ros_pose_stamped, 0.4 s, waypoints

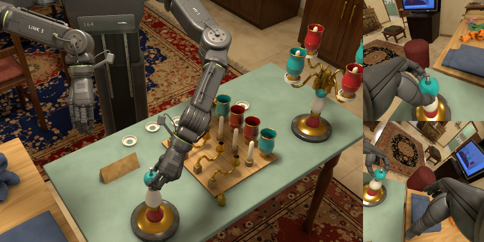R 575 -26 368, 0 0 -100, 100 0 0, 81, tips 13 -10 103, 18 89 104, 3 90 105, -11 90 102, -24 88 86. L 675 132 217, -14 -53 -83, -98 17 6, 36, tips 12 -14 104, 20 -62 105, 5 -62 105, -8 -36 47, -18 -35 43. Base. Camera 1412 151 1090, -74 6 -67, 9 100 -1
right_pose: {position: {x: 0.5751, y: -0.0257, z: 0.3682}, orientation: {x: -0.707, y: -0.707, z: 0.002, w: 0.000}}
right_gripper: {position: 0.0806}
right_thumb: {thumb_x: 0.0125, thumb_y: -0.0104, thumb_z: 0.1033}
right_index: {index_x: 0.0177, index_y: 0.0890, index_z: 0.1043}
right_middle: {middle_x: 0.0033, middle_y: 0.0896, middle_z: 0.1053}
right_ring: {ring_x: -0.0105, ring_y: 0.0899, ring_z: 0.1022}
right_little: {little_x: -0.0237, little_y: 0.0878, little_z: 0.0858}
left_pose: {position: {x: 0.6747, y: 0.1320, z: 0.2173}, orientation: {x: 0.622, y: -0.728, z: 0.162, w: 0.238}}
left_gripper: {position: 0.0355}
left_thumb: {thumb_x: 0.0122, thumb_y: -0.0139, thumb_z: 0.1044}
left_index: {index_x: 0.0196, index_y: -0.0618, index_z: 0.1054}
left_middle: {middle_x: 0.0052, middle_y: -0.0623, middle_z: 0.1049}
left_ring: {ring_x: -0.0082, ring_y: -0.0363, ring_z: 0.0471}
left_little: {little_x: -0.0182, little_y: -0.0348, little_z: 0.0431}
base: {forward: 0.0000, left: 0.0000, turn_left: 0.000}

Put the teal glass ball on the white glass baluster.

right_pose: {position: {x: 0.5748, y: -0.0259, z: 0.3683}, orientation: {x: -0.707, y: -0.707, z: 0.001, w: 0.000}}
left_pose: {position: {x: 0.6745, y: 0.1319, z: 0.1971}, orientation: {x: 0.623, y: -0.728, z: 0.166, w: 0.233}}
left_gripper: {position: 0.0396}
left_thumb: {thumb_x: 0.0119, thumb_y: -0.0117, thumb_z: 0.1046}
left_index: {index_x: 0.0199, index_y: -0.0645, index_z: 0.1057}
left_middle: {middle_x: 0.0050, middle_y: -0.0649, middle_z: 0.1053}
left_ring: {ring_x: -0.0083, ring_y: -0.0365, ring_z: 0.0470}
left_little: {little_x: -0.0176, little_y: -0.0338, little_z: 0.0442}
base: {forward: 0.0001, left: -0.0001, turn_left: -0.001}
